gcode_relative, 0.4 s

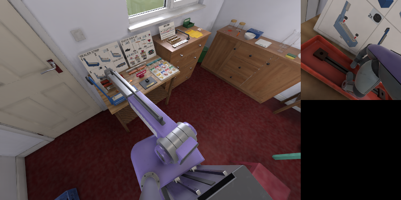R 925 210 9, 0 4 -100, 99 11 0, 0, tips 18 33 104, 19 60 104, 7 33 78, -8 29 71, -18 30 63. Base. Camera 20 142 831, 49 -23 -84, -43 -90 0

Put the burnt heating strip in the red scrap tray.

G91 G1 X0.5 Y-0.3 Z17.4
M100 (thumb) 0.6 5.8 -2.5
M100 (index) 1.5 -6.7 -2.6
M100 (middle) 0.1 -2.8 -5.7
M100 (ring) 0.5 -1.1 -5.6
M100 (little) 1.6 -0.9 -6.3
